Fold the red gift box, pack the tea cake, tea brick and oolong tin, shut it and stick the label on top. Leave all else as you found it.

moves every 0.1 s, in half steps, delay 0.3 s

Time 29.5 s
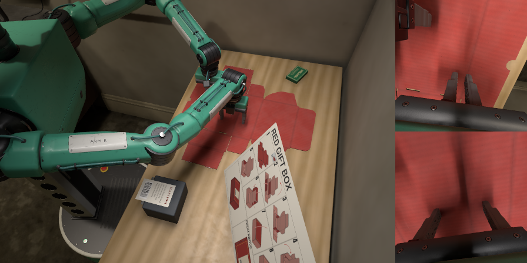C553 R519725431501600500594499467079e461658359 L500722460499600501405499532014e446634528

L462412533
L482396549499492498500
L515406557498482501500e467460530
L562446549499462503500
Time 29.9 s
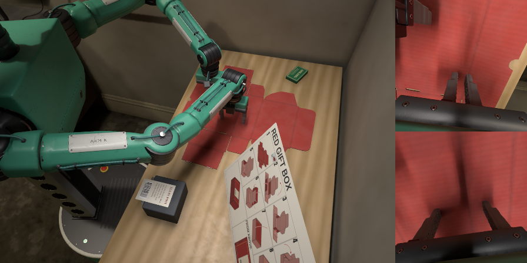C553 R519725431501600500594499467079e461658359 L497715463500600501405500532014e442630533

L595484537501444502500
L607504531500434500500
L605506531500432500500e547508451
L602508530502432499500e548508446
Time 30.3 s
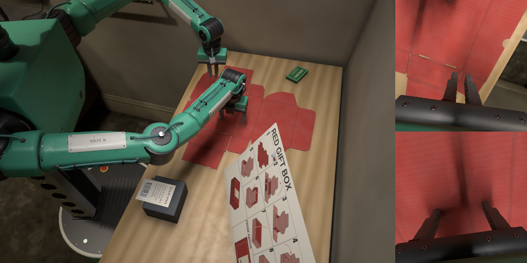C553 R519725431502600500594499467079e461659358 L508702473500600500400500506014e440626535

L603506527502432499500e550516440
L601508529502434499500e552520432
L598514528502434499500e554522421
L583528523501432497500e546530423
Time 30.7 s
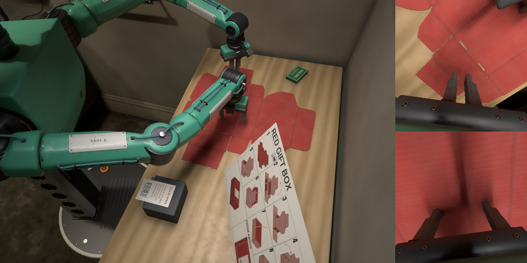C553 R519725431501600500594499467079e461658359 L530704480499600500410499457014e450628524

L566546518501432497500
L539574513502434499500
L519594504502438499500
L507580503502460499500
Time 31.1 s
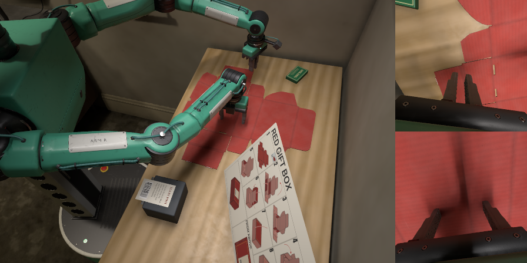C553 R519725431501600500594499467079e461658359 L548710486500600499441499419014e460633509

L500552500
L497524499
hold
hold
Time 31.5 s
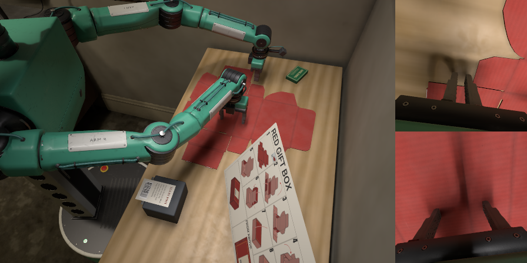C553 R519725431501600500595499467079e461658359 L551726487499600500467500406014e462644501

L502502492
L506500484500502500500
L509500477500504500500
L508498479
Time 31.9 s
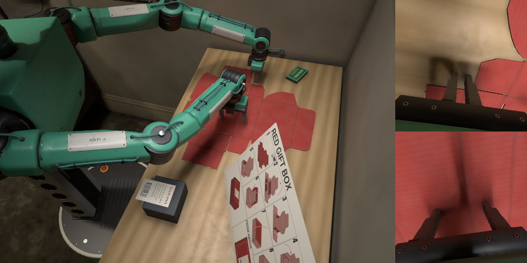C553 R519725431502600500595499467079e461658359 L551726487500600500467500406014e463644500

L503498482
L496498486
L494488487
L494478487
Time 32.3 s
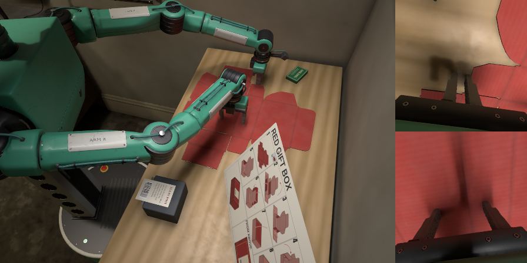C553 R519725431501600500595499467079e461658359 L553726483500600501466500406014e464645496

L494468483
L492464479
L490462473
L487462468
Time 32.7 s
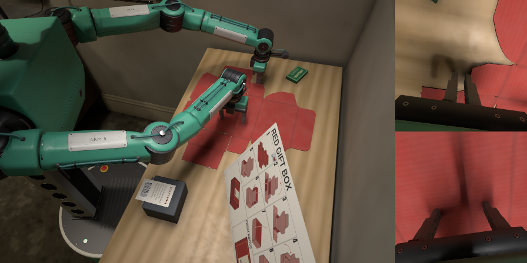C553 R519725432501600500595499467079e461658359 L553723482500600501466501406012e464643498

L484462460
L482468452e501480502
L477486441e502486496
L474506433498502501500e505498490
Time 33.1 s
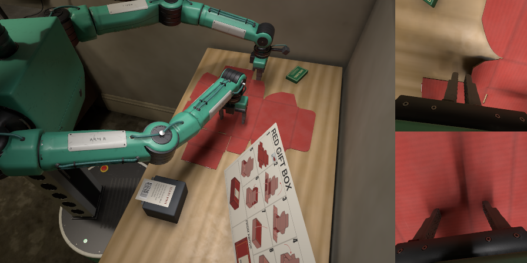C553 R519725432501600500595499468079e461658359 L551713477501600501466501406013e463638501

L474518433
L474530436
L476548444
L482558457
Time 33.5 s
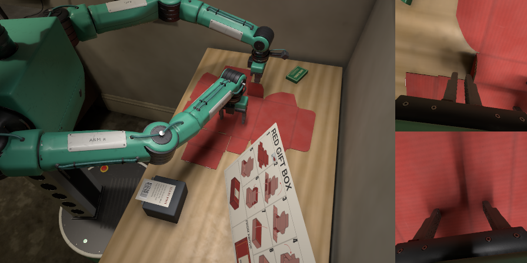C553 R519725431501600500595499467079e461658359 L546715463500600501465501406014e463636501

L491540478
L494510494500494500500
L482480505500470500500
L464464514500452500500e486470542
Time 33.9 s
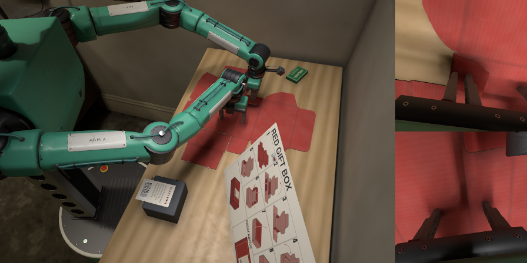C553 R519725431501600500595499467080e461658359 L543724456500600500465500406014e464641498

L431460534500472500500e466464581
L405466548500506500500e452464599
L404476546500538500500
L419482532498560501500
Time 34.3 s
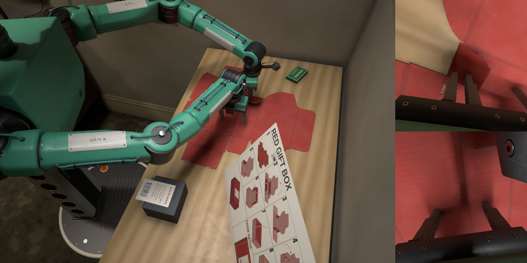C553 R519725431501600500595499468080e461658359 L536718459501600501487501401014e460635508

L430488523499570503500
L433488521501572502500
Re498508504 L428490517501572502500e463488542
L424492515501570502500e465488539
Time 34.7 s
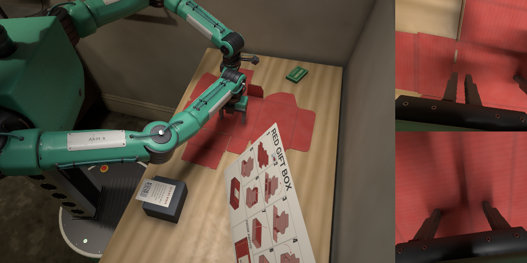C553 R519725432501600500595499468079e461657359 L517714467501600500451500413014e449631525

L423492509501570502500e464492537
L422494504500570500500e463496535
L420496501500570500500e465496531
L420498501501568502500
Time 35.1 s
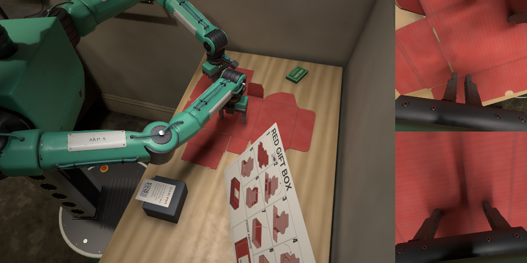C553 R519725432501600500595499468079e461658359 L501712470501600500414501450014e440629535

L422496500499568503500
L422502500499568503500
L429528500501560502500
L443556500500548500500e490514506
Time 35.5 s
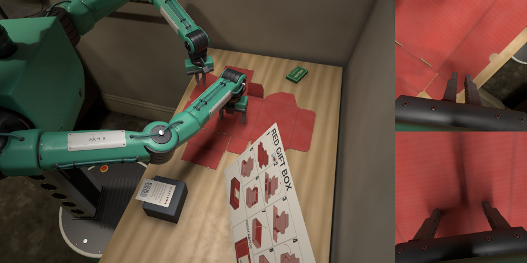C553 R519725432501600500595499468079e461657359 L484712470501600500400501499014e431628542

L467558500500528500500e498516501
L488542500
L499522498
L499508498500500500500
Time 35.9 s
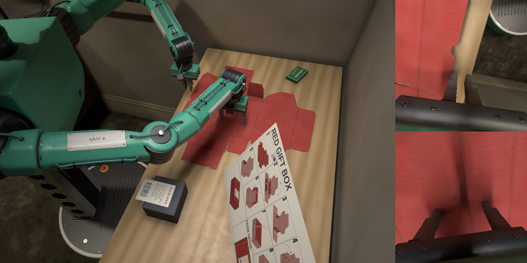C553 R519725432501600500595499468080e461657359 L472721470500600500406500534014e428631545

hold
hold
hold
hold
